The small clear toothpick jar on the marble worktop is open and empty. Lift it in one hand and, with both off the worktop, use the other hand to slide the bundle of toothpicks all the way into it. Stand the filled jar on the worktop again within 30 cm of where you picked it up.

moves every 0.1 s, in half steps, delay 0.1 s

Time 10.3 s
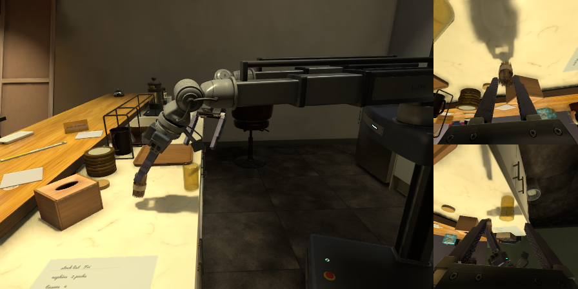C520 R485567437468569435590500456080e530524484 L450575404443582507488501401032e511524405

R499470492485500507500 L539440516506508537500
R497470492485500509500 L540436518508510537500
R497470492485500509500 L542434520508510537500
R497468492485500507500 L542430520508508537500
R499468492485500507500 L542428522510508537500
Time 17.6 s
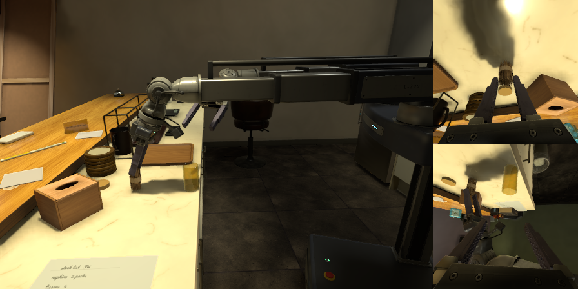C520 R485553437461546420590500456080e534524492 L440581424460592504491500400031e489524425

L526458497503504534500
L533452493504506537500
L537448492506508537500
L543444488506508537500
R502496500 L548440487506508537500
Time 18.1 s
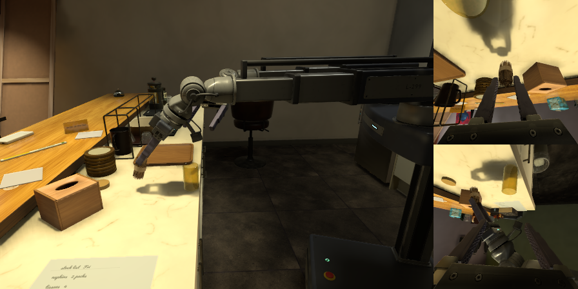C520 R485553437461546420590500456080e534524492 L447571423435576510486501401031e510524421

R502494500498500500500 L552436485508510537500
R500492496498500502500 L554432481508510537500
R497490492496500502500 L554430481508508537500
R495488487496500502500 L554428483511508535500
R495488487496500502500 L552426483511510535500
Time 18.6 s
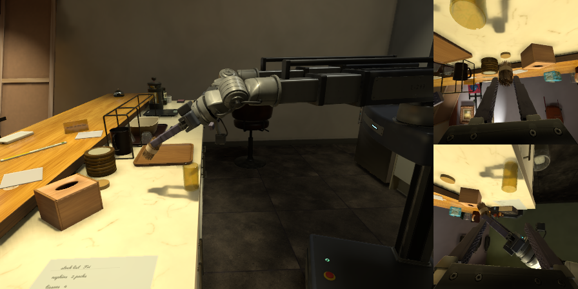C520 R485551436461544419590500456080e534524491 L460556418416551520478502402031e534524413

R497486488496500504500 L548424483511510535500
R497486486494500503500 L544420484513510535500
R495486485 L538418486513510535500
R495486487496500502500 L529420487513510533500
R497488490496500502500 L521428492511508529500
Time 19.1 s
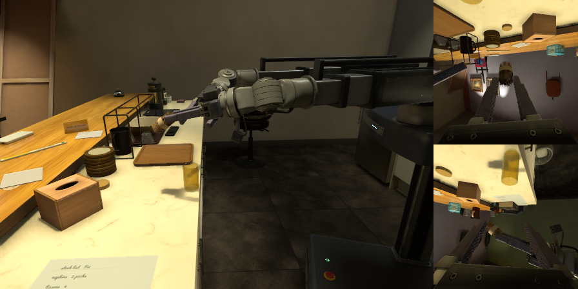C520 R483549432460540418590500456080e533524489 L470538414408523531469504405031e551524404

R499488492496500502500 L515440495510506525500
R498492496 L508458499506504517500
R498494498 L504474498505504511500
R500496500
hold
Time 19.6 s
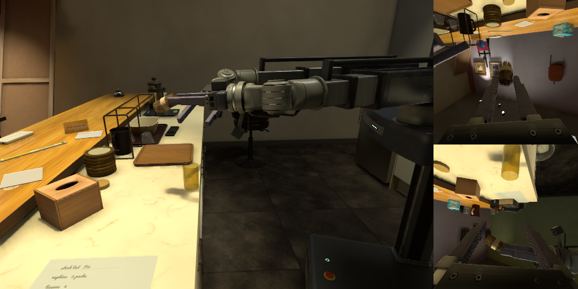C520 R482547430459538417590500456080e533524488 L473528412407506536464505407031e554524400

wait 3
L502498504
hold
L502496504
hold
hold
L502498502
